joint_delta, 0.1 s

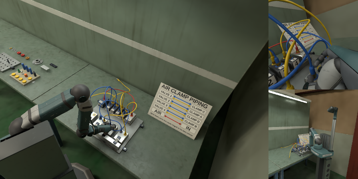R joints 100 60 132 -82 61, 13 -493 62, 41 -73 -55, -81 -57 16, 14, tips 17 26 106, 18 67 108, 7 44 74. Torso joints 700. Base. Camera -627 -119 1156, 54 -48 -70, -59 -80 9

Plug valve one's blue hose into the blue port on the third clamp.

R506485519493496502t498498500i500500500m500500500 B500500500
